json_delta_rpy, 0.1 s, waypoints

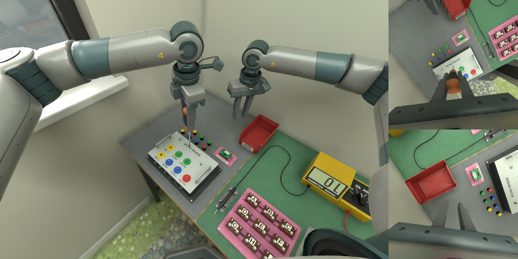R 605 -312 124, 1 0 -100, 1 100 0, 30. L 524 -81 212, 0 0 -100, -98 -22 0, 29. Base. Head -12 49. Camera 133 -18 633, 64 -13 -76, -21 -98 0

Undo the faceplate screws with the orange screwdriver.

{"right": {"position": {"x": -0.2, "y": -0.5, "z": 0.2}, "rotation": {"roll": -0.1, "pitch": 0.0, "yaw": -0.2}}, "left": {"position": {"x": -20.3, "y": -8.8, "z": 0.1}, "rotation": {"roll": -0.2, "pitch": 0.1, "yaw": -48.2}, "grip": 0.00}, "base": {"forward": 0.4, "left": -0.1, "turn_left": 0.0}, "head": {"pan": 0.1, "tilt": 0.0}}
